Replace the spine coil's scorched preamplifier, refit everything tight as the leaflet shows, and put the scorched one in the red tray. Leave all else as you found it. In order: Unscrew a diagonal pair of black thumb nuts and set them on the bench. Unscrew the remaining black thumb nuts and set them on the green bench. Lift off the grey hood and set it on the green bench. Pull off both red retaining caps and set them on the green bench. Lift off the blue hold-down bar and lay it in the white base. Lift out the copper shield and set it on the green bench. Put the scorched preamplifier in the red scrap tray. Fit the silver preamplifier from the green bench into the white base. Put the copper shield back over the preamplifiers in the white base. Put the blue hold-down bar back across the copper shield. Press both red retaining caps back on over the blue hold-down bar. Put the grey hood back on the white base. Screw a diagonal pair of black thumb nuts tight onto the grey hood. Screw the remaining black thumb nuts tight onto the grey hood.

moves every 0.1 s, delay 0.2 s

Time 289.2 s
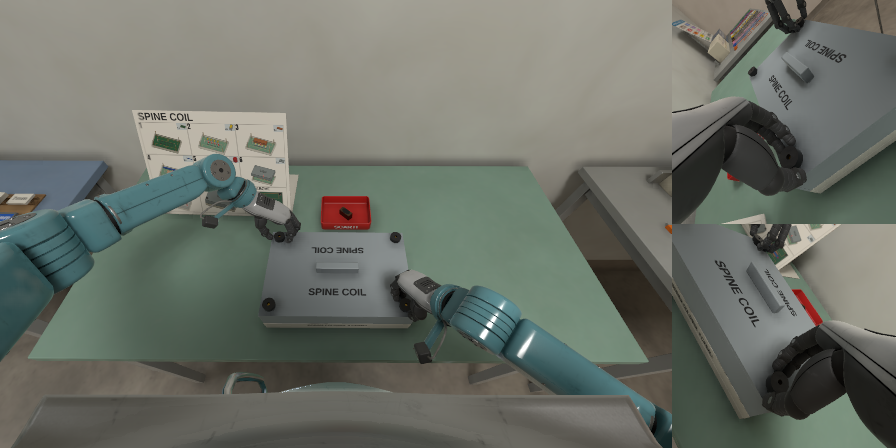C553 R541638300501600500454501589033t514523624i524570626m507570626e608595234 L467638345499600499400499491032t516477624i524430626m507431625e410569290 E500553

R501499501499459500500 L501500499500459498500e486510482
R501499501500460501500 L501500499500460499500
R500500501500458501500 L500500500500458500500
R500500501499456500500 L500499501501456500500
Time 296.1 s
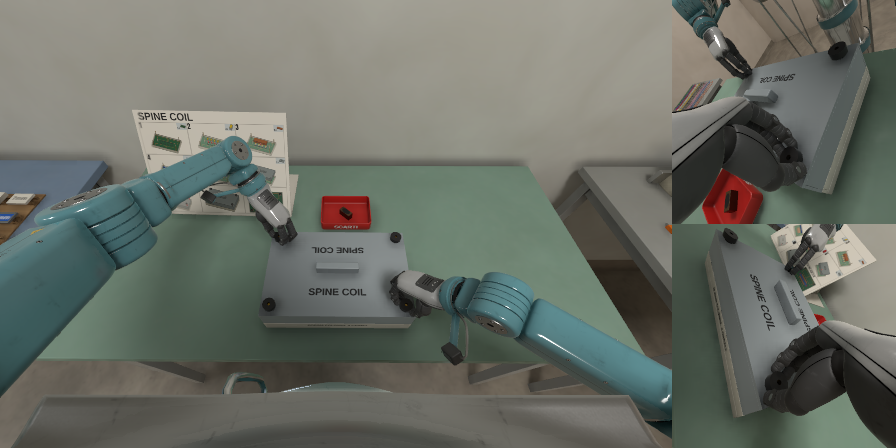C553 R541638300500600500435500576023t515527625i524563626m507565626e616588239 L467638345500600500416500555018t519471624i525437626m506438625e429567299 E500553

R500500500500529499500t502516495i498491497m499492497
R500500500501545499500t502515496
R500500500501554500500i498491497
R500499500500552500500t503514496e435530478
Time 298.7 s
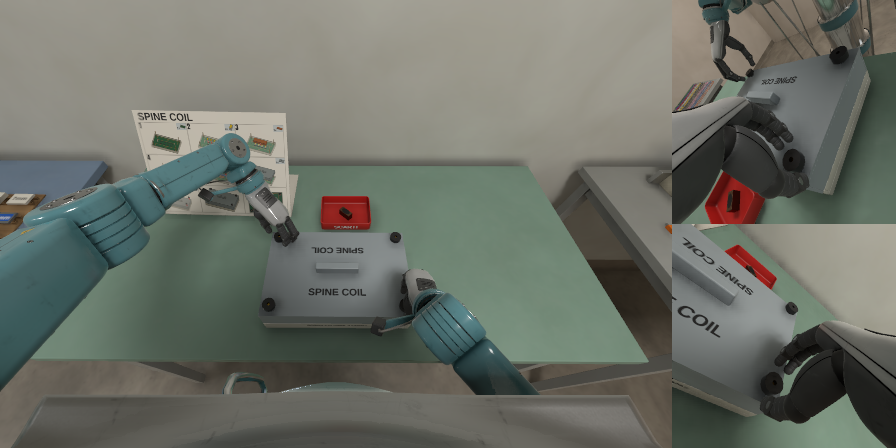C553 R542635300500600500520500598042t515519624i524576626m506576625e587605226 L467635344500600500415500553043t516483624i524424626m506424626e425566298 E500553

R540483518500483500500 L472488479499463499500e435494460
R544486518500482500500 L471490479500461499500
R546487519500482500500 L470491479500461499500
R544487518500483500500 L470491479500461499500
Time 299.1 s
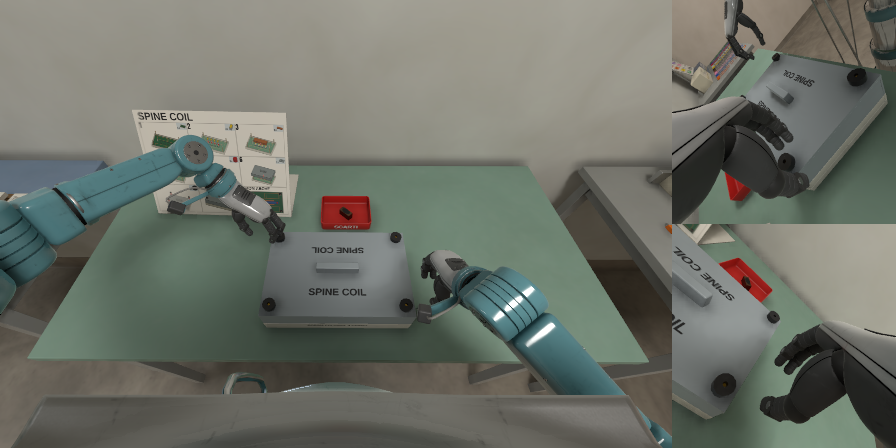C553 R555626306500600500501500600042t515518624i524576626m506576625e603598230 L458627338499600500401499514043t516483624i524424626m506424626e399563286 E500553

R541488518500484500500 L470491479499461500500
R534490515500486501500 L471492479499461500500
R525492511500490501500 L471492479500460499500
R515495506500494500500 L472492479500461499500
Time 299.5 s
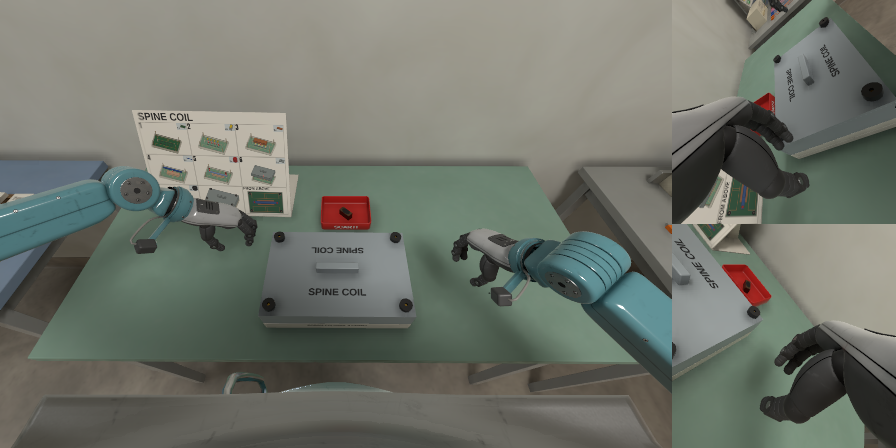C553 R573621314501600500476500597042t515518624i524576626m506576625e622581233 L445623330499600500409499459043t516483624i524424626m506424626e380556267 E500553

R506498503 L473492480500463500500
L477493485500469500500
L483494490500477500500
L489496495500486500500
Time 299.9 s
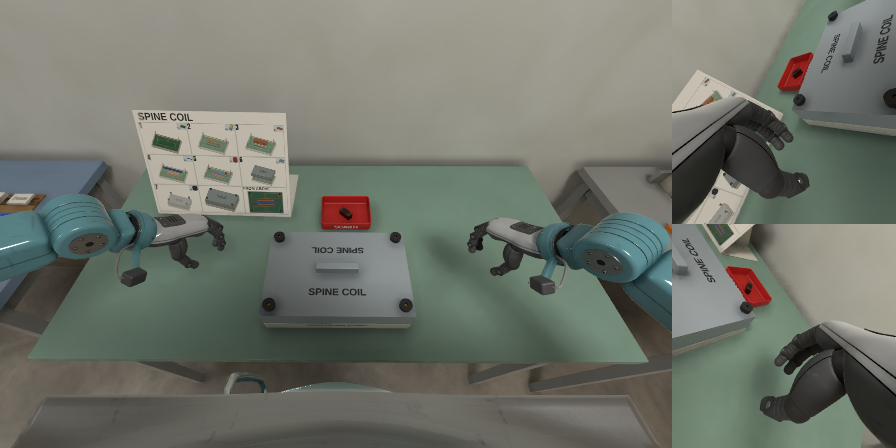C553 R580618317500600500466500594042t515518624i524576626m506576625e628573234 L433620321500600500445500417043t516483624i524424626m506424626e372549251 E500553

L495499498500494500500
hold
hold
hold
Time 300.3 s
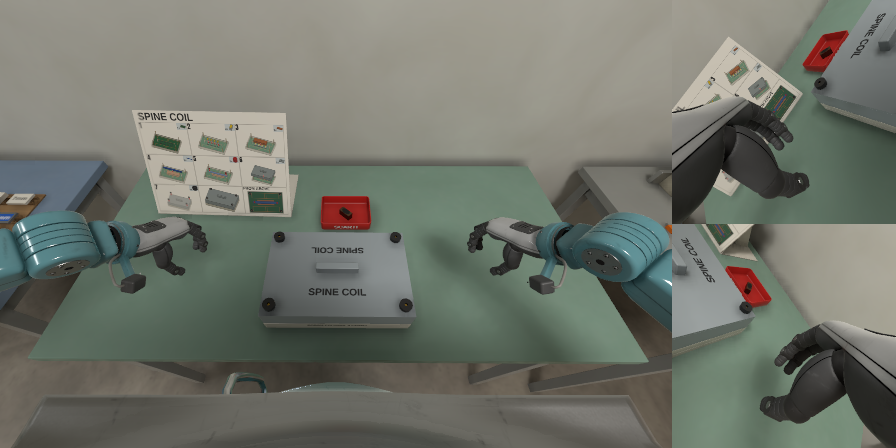C553 R580618317500600500466500594042t515518624i524576626m506576625e628574234 L428618318500600500465500406043t516483624i524424626m506424626e370546247 E500553

hold
hold
hold
hold
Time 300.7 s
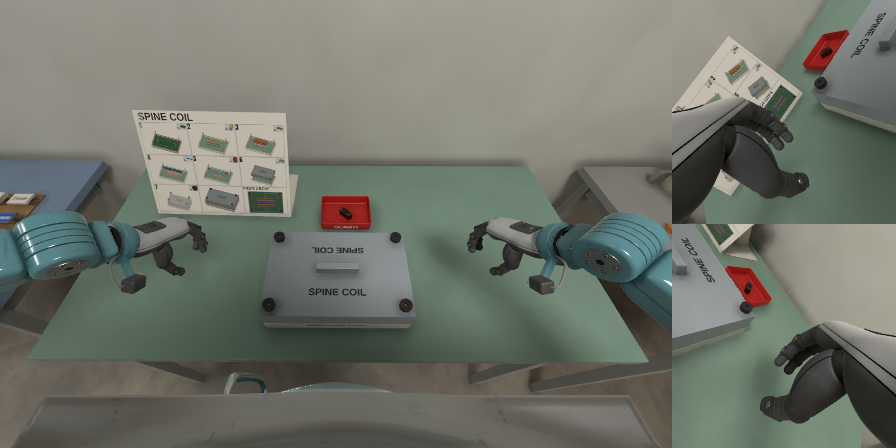C553 R580618317500600500466500594042t515518624i524576626m506576625e628574233 L428618318500600500465500406043t516483624i524424626m506424626e370546247 E500553

hold
hold
hold
hold
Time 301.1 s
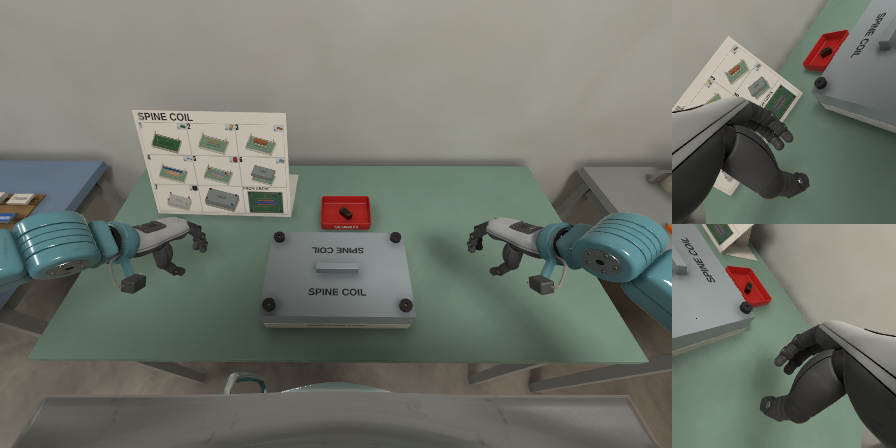C553 R580618317500600500466500594042t515518624i524576626m506576625e628574233 L428618318500600500465500406043t516483624i524424626m506424626e370546247 E500553

done
